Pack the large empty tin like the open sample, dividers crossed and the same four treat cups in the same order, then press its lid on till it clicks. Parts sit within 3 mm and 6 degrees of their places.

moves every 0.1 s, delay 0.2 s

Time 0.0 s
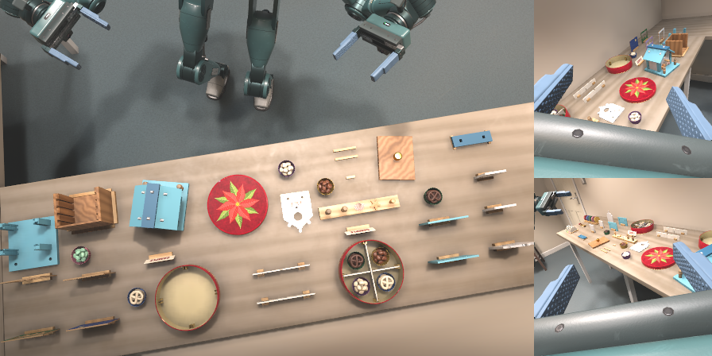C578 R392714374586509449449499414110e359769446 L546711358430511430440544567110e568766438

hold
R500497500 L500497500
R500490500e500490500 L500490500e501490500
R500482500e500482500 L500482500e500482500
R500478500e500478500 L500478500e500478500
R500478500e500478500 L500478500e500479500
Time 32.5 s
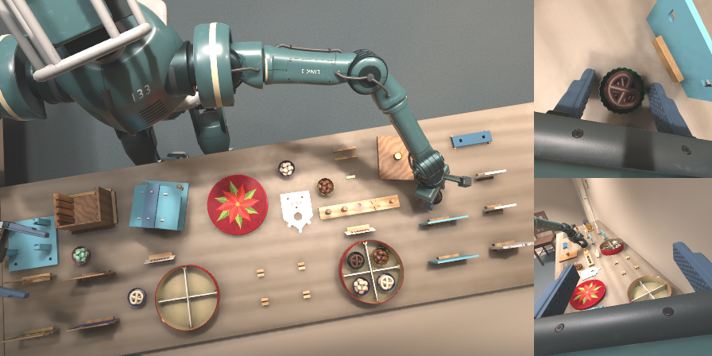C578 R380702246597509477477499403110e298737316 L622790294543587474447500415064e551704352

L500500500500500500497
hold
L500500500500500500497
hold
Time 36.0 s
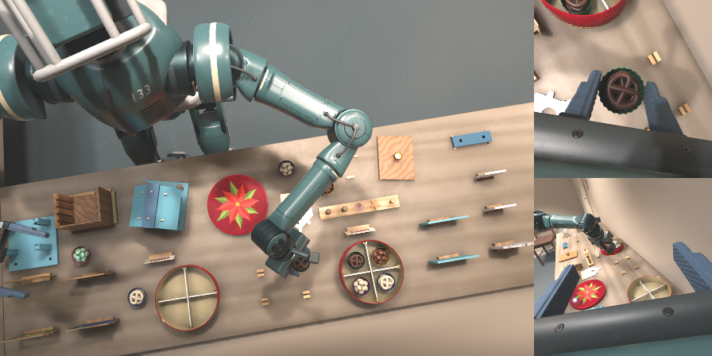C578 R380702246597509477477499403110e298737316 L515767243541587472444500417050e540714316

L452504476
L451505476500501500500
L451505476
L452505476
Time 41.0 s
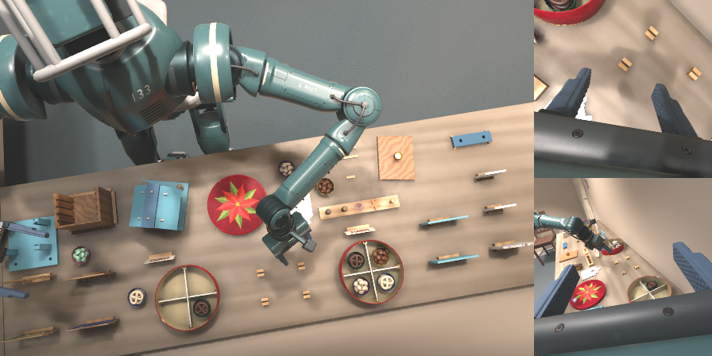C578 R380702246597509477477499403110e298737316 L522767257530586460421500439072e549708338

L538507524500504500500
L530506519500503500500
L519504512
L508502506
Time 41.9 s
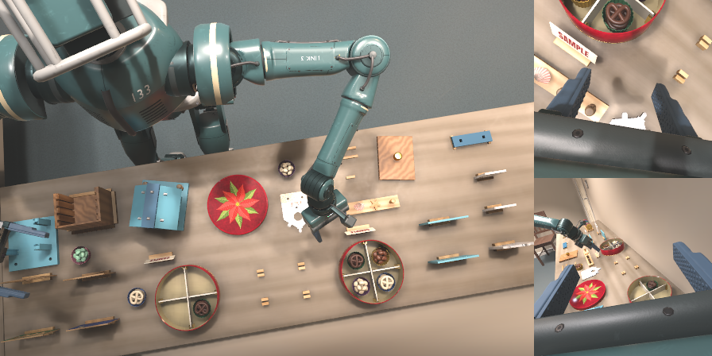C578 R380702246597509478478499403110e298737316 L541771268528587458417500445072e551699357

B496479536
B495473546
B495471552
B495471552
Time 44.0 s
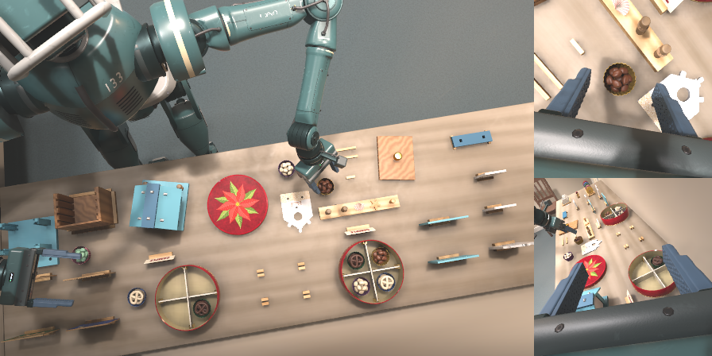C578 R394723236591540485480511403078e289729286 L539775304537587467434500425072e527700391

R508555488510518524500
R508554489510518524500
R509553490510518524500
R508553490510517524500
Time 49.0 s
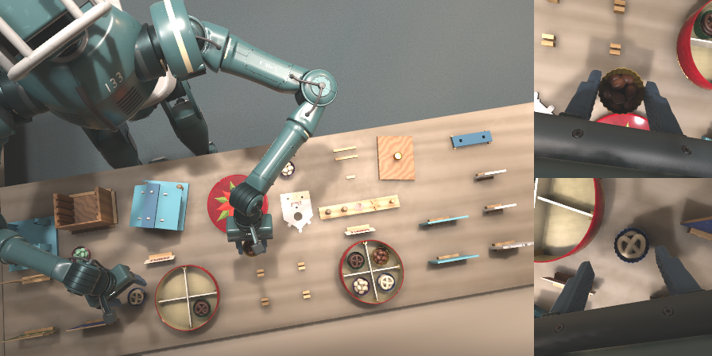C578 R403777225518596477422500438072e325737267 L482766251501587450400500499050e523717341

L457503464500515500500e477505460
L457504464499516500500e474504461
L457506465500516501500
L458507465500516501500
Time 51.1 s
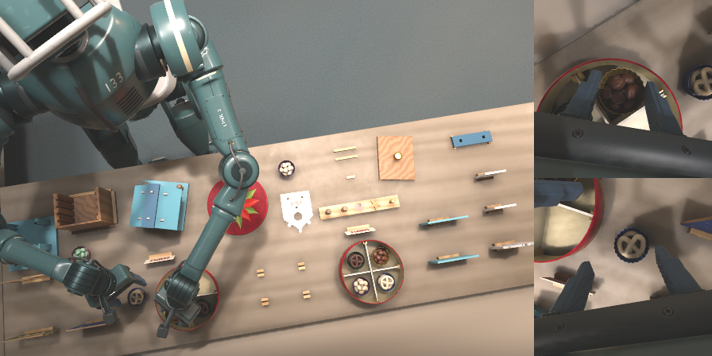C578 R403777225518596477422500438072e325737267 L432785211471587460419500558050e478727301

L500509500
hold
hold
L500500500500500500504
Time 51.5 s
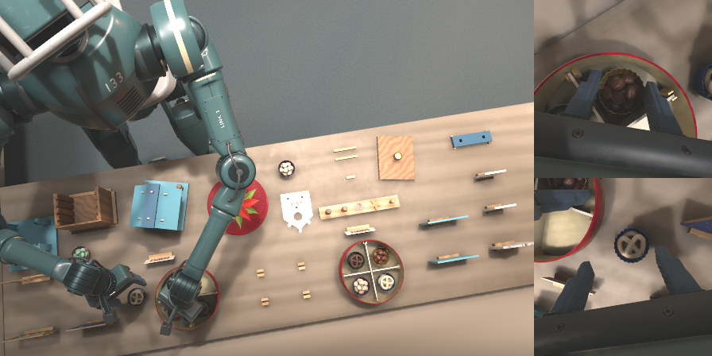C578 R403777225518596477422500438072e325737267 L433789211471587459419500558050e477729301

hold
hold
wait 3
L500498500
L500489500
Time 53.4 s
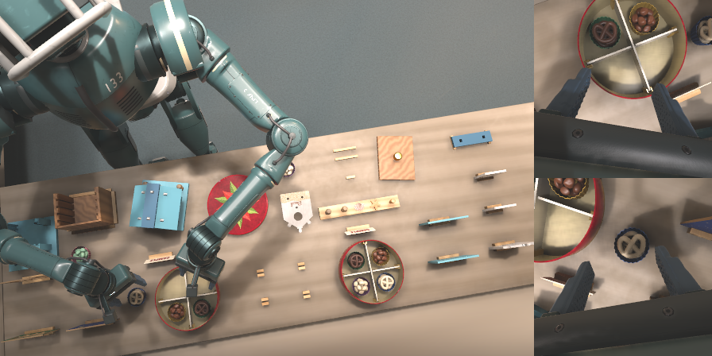C578 R403777226518596477422500438072e325737267 L454768241482589459408499538072e511719322

L531502544503492500500
L531503544504492499500
L530504544504492499500
L530504543503492500500
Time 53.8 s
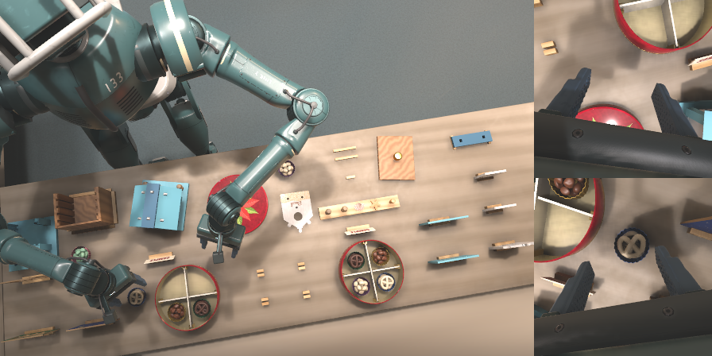C578 R403777226518596477422500438072e325737267 L468769260488591461403498526072e522717340

L531505544503491500500
L531505544503491499500
L530505543503492499500
L530506543503492499500
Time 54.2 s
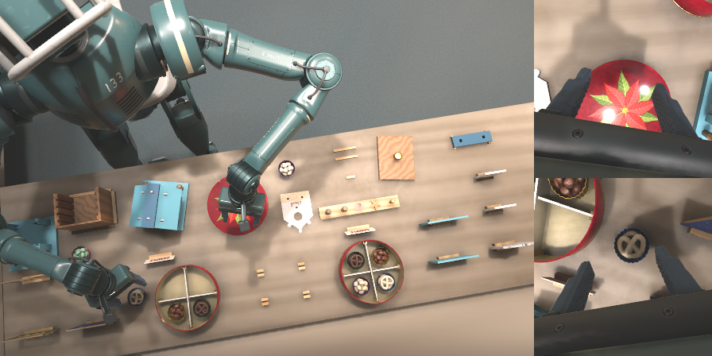C578 R403777225518596477422500438072e325737267 L482771279493593463401498513072e528713361

L530506543503492499500
L530506543503492500500
L530507544503492500500
L530508544503492499500
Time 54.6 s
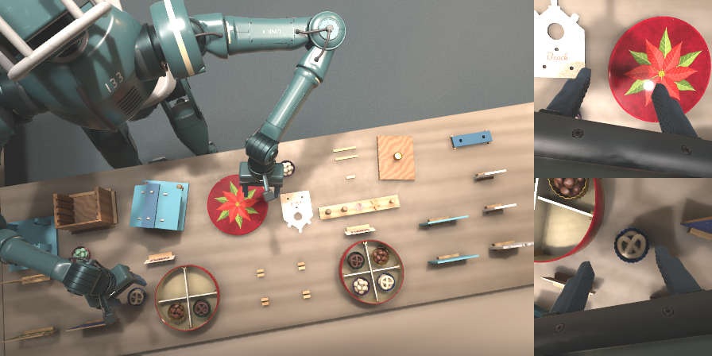C578 R403777225518596477422500438072e325737267 L496773298499594466400498500072e529705382

L529507542503492499500
L524506535502493499500
L517505526502495500500e490488522
L509503513501497500500e494498513
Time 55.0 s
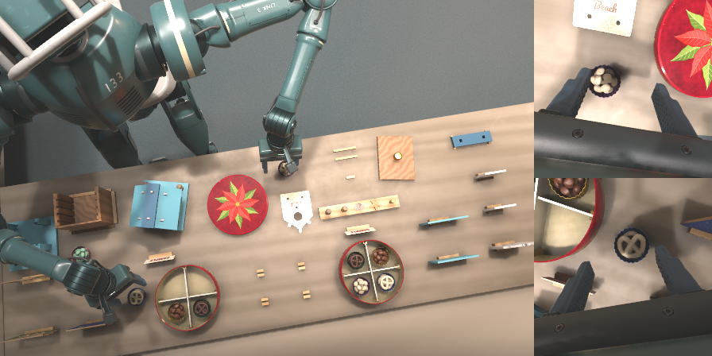C578 R403777226518596477422500438072e325737267 L508776316504595470401500488072e523694399

L504500503e498500504
R500500500
L500500500
L499503500500500500497
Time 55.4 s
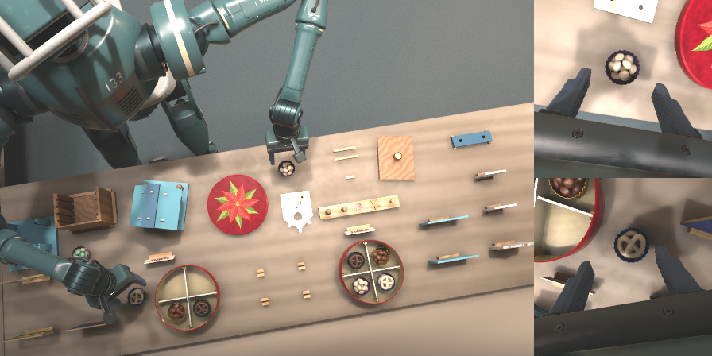C578 R403777225518596477422500438072e325737267 L511777319504595471401500485072e522693402

L500511497500500500496
L501520495501500500497
L501523496
L500522496
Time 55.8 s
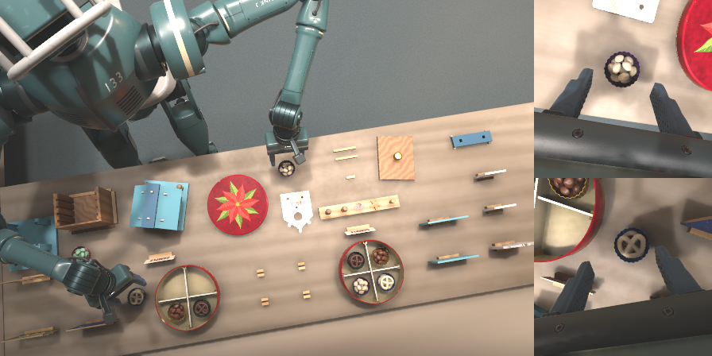C578 R402777226518596477422500438072e325737267 L511781318504596471401500486066e523695399

L500521497
L500518497
L500511499
L500503500499500500497
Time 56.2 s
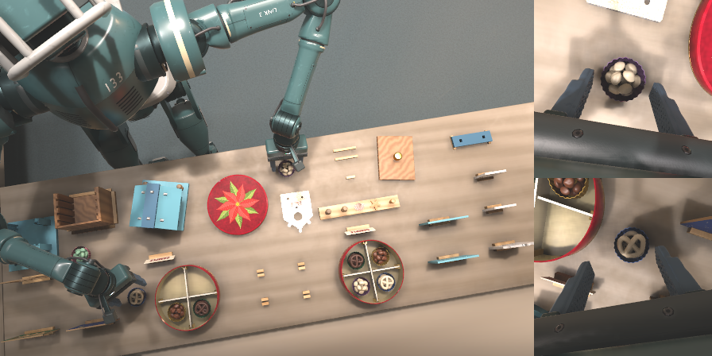C578 R403777226518596477422500438072e325737267 L511791317504596472401500486066e526699394

L500500500499500500497
L500500500500500500497
hold
L500499499500500500497
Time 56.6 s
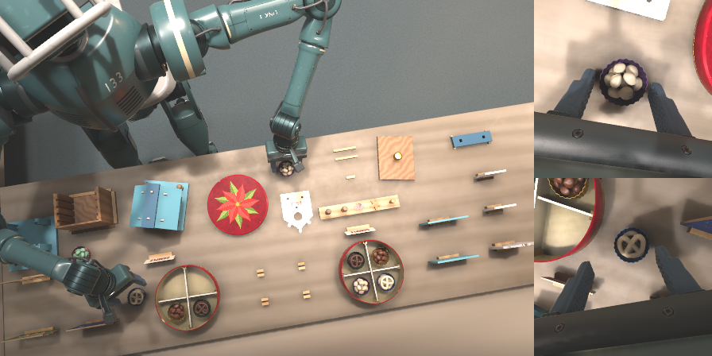C578 R402777226518596477422500438072e325737267 L511792317504596471401500485060e526699394

hold
L500500500500500500497
hold
L500500500500500500497
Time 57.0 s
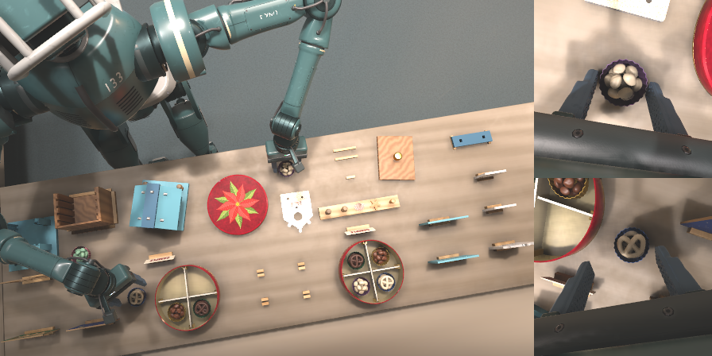C578 R402777226518596477422500438072e325737267 L511791317504596471401500485054e526699394

hold
L500500500500500500497
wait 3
L499487499500502500500
L496475495500504500500
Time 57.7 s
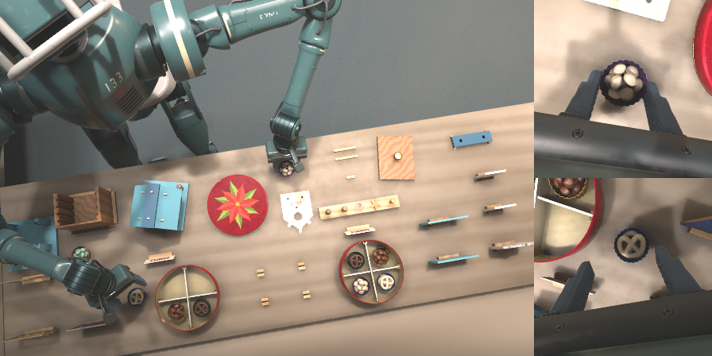C578 R402777226518596477422500438072e325737267 L511791317504596471401500485050e526699394

L489468485500507500500
L482468475500509500500
L477474467500510500500
L474481463500510500500
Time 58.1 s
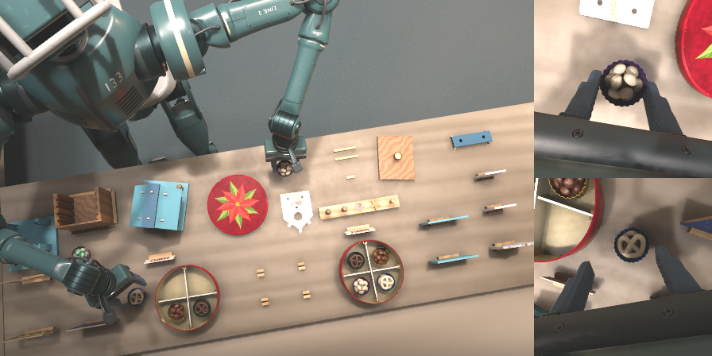C578 R402777226518596477422500438072e325737267 L508780312502596470400500493050e526699393

L472487460500510500500
L471491459500510500500
L470494459500510500500e503517449
L470496459500510500500e500513449
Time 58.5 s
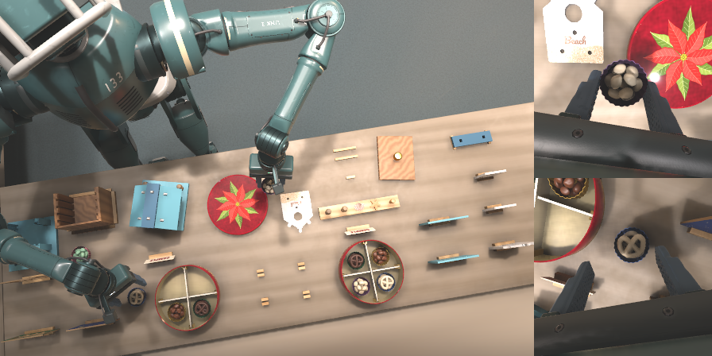C578 R403777226518596477422500438072e325737267 L495773296497596471400500509050e529707375

L471498459499510500500
L470500459499510500500
L470501459500510500500
L471502459500509500500
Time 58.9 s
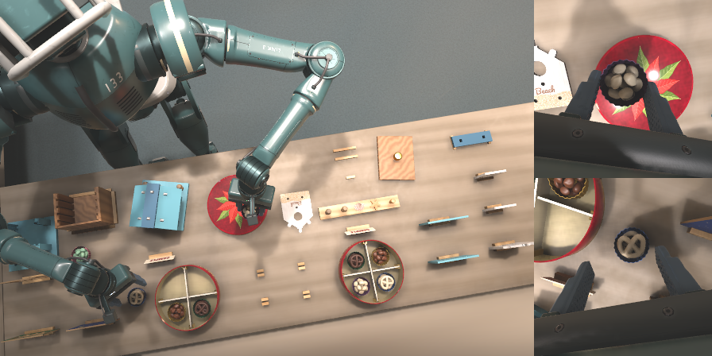C578 R403777226518596477422500438072e325737267 L482771278493596472403500524050e527713352

L471503459499509500500
L471503460499510500500
L470504460500510500500
L470506460500510501500
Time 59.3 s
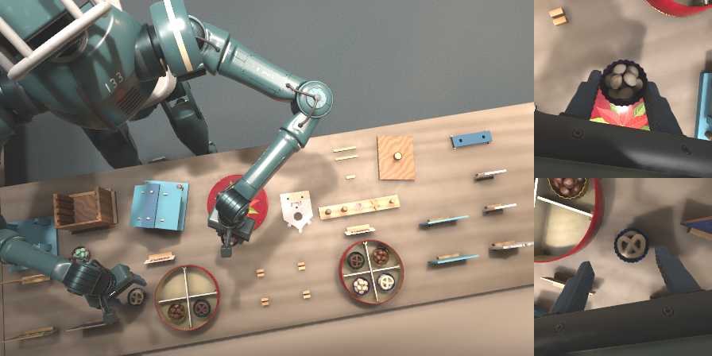C578 R403777226518596477422500438072e325737267 L469772260489596473408500538050e518718332

L471507460499510501500
L473506461499510500500
L477506468499508500500
L483505477499506500500
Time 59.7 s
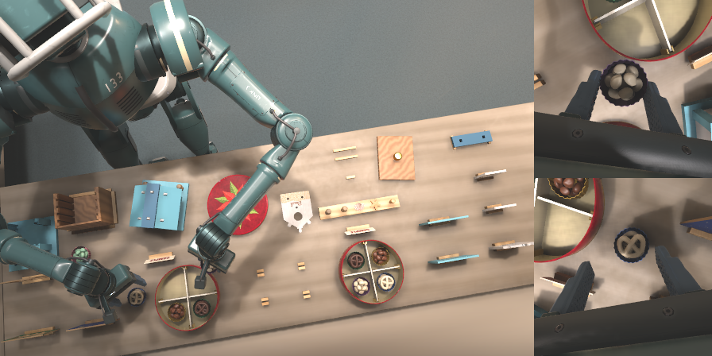C578 R403777226518596477422500438072e325737267 L455775242484596475415499552050e505720315

L492503488
hold
hold
L500500500
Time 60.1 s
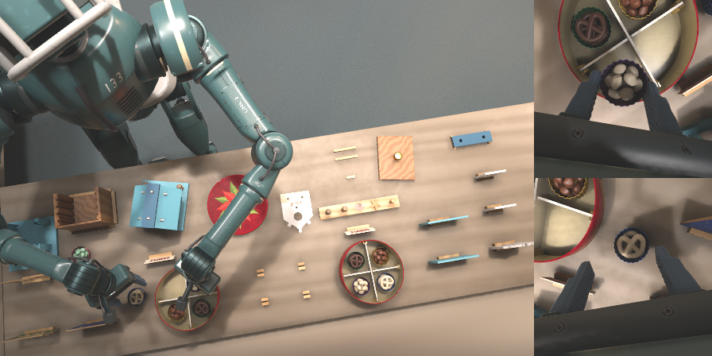C578 R402777226518596477422500438072e325737267 L449777234483596476419500559050e498721310

L500502500
L500511499
L500520499
L500524500
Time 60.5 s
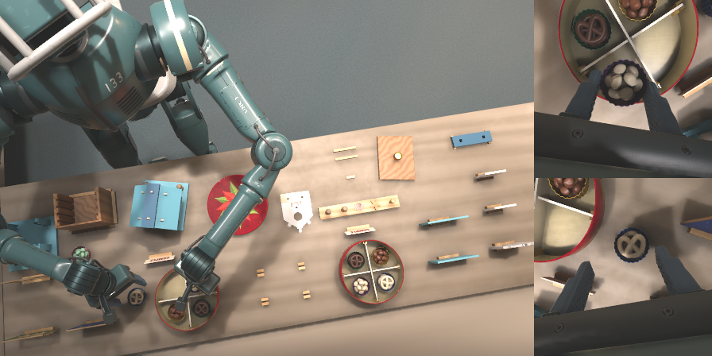C578 R402777226518596477422500438072e325737267 L449777234483595476419500558050e498722310

L500523500
L499520500
L499515500
L500509500
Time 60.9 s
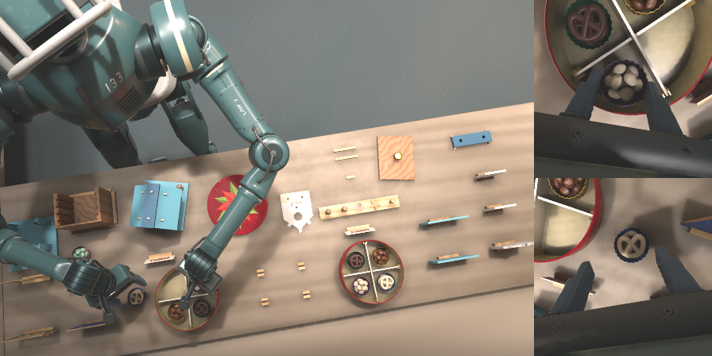C578 R403777226518596477422500438072e325737267 L449788233483595476419500558050e496726310

hold
hold
hold
hold
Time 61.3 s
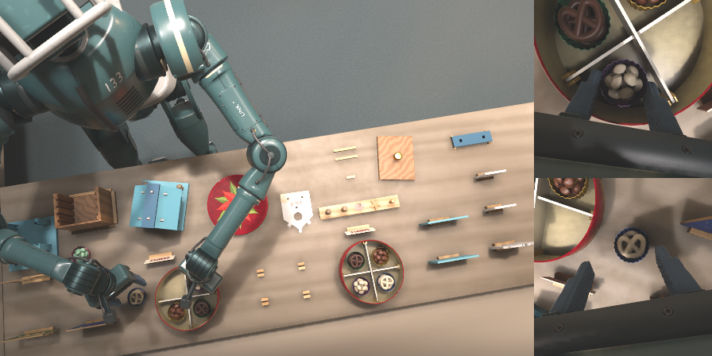C578 R402777226518596477422500438072e325737267 L449791233483595476419500558050e496727311

L501501500500500500504
hold
L500500500
hold
R499505498500500500497 L500493500
R497515494 L500483500
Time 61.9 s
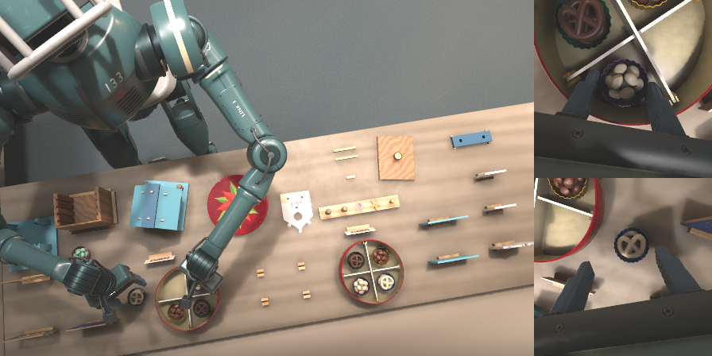C578 R402777226518596477422500438072e325737267 L449791233483595476419500558054e496727311

R496522493 L501475501
R497523494500500500497 L501471502
R499522496 L505471511500500500516
R501520497 L513473527500499500500
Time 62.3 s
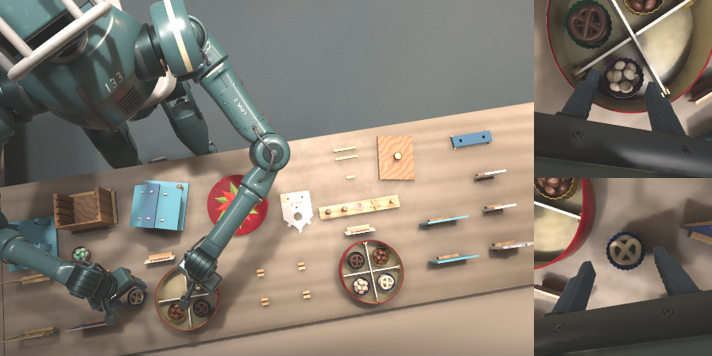C578 R401785223518596477422500438066e325739269 L449781234483595476419500558054e498723311

R502514498500500500497 L520478539e534487530
R501506500 L522486546500499501500
R500501500499500500497 L523494549500499501500
R499500500 L523499549500499501500
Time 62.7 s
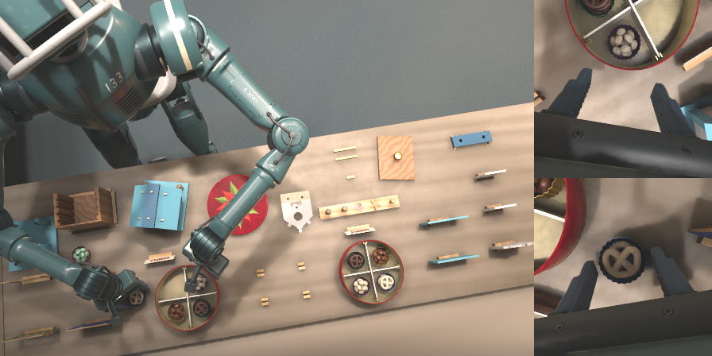C578 R401791222518596478422500438063e326741270 L457771249483595475418500557070e512718323

R499500500500500500497 L523502549500499500500
L524503550500499500500
R500500500500500500497 L524505550500499501500
L524506549500499501500
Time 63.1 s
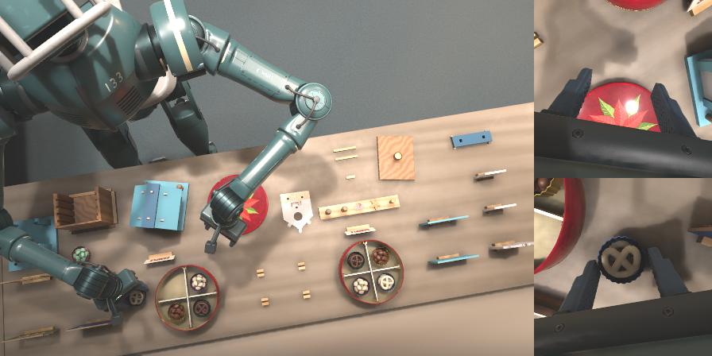C578 R401791222518596477422500438057e325741270 L468771271483595473417501556070e524716344

R500500500500500500497 L523507548500499501500
L523507548500499500500
R500500500500500500497 L523508549500499500500
L523509549499499501500
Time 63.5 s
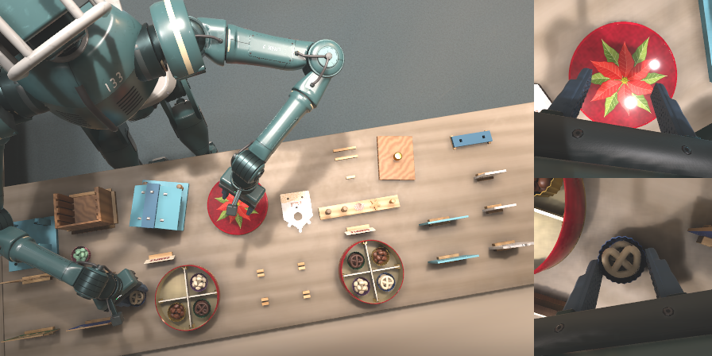C578 R401791222518596477422500438051e325741270 L479774292482594472416500554070e529710369

L521508543
L517507534500499500500
L511505523
L505502510
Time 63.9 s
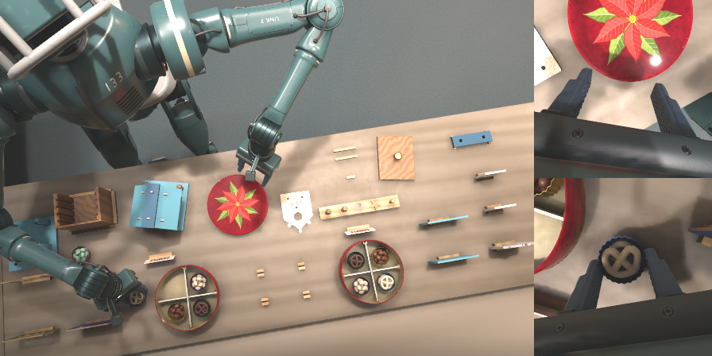C578 R401791222518596477422500438050e325741270 L488778311482594471415500553070e527700391

hold
hold
hold
R501489500500499500500
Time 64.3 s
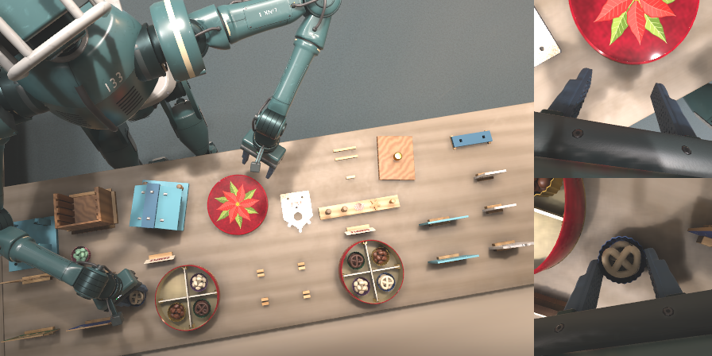C578 R401791222518596477422500438050e325741270 L489778313482594471415500553070e526699393

R503478501500497500500
R511470503500494500500
R521469507500492500500
R532475510500491500500
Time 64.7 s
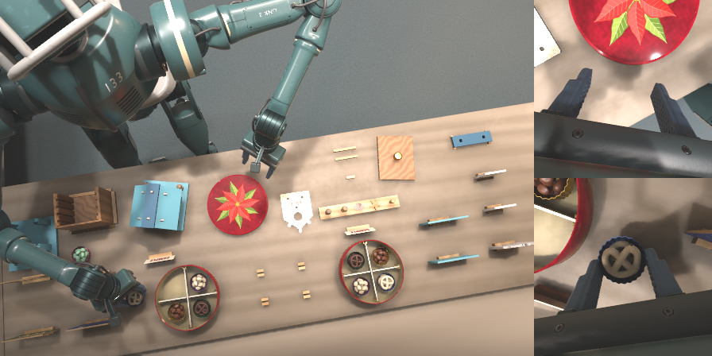C578 R403783223519596478425500434050e326738268 L489778313482594471415500553070e526699393

R539485513500490500500
R541493514500490500500
R540498514500491500500
R533502511500493500500e528502501
